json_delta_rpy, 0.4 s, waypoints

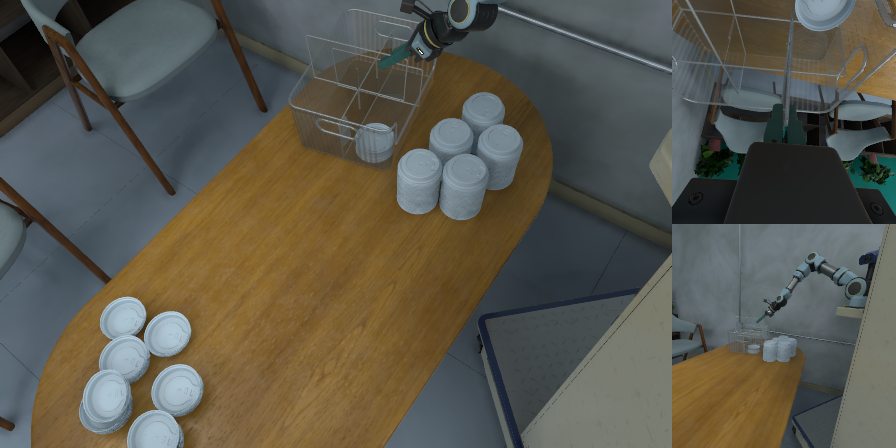R 574 -632 234, 59 -38 -71, 54 84 0, 2. Camera 742 303 1096, 0 -54 -84, -99 14 -9

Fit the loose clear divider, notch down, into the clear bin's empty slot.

{"arm": {"position": {"x": 0.2, "y": -0.9, "z": -58.4}, "rotation": {"roll": -0.1, "pitch": -0.1, "yaw": -0.1}, "grip": 0.00}}
